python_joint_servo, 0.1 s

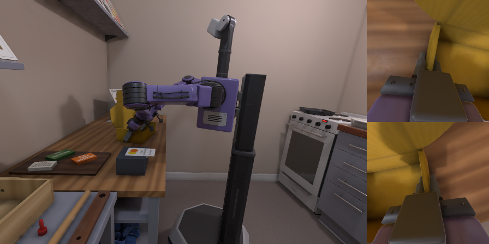R joints 102 31 57 105 -105 -61 99, 563 -97 30, 52 6 -85, 12 -99 0, 14. L joints 89 41 71 113 -107 -83 115, 531 131 27, 51 6 -85, 13 -99 0, 17. Torso joints 687. Base. Camera -33 971 377, 26 -94 -23, -96 -28 7
right.servo_j([1.789, 0.548, 0.991, 1.834, -1.835, -1.066, 1.730])
right.gripper.move(0.014)
left.servo_j([1.558, 0.708, 1.237, 1.964, -1.871, -1.447, 2.016])
left.gripper.move(0.017)
torso.move(0.687)
base.move(0.000, 0.000, 0.000)

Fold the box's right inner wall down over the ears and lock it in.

right.servo_j([1.746, 0.534, 0.976, 1.804, -1.901, -1.027, 1.737])
right.gripper.move(0.011)
left.servo_j([1.545, 0.701, 1.230, 1.950, -1.905, -1.434, 2.020])
torso.move(0.686)
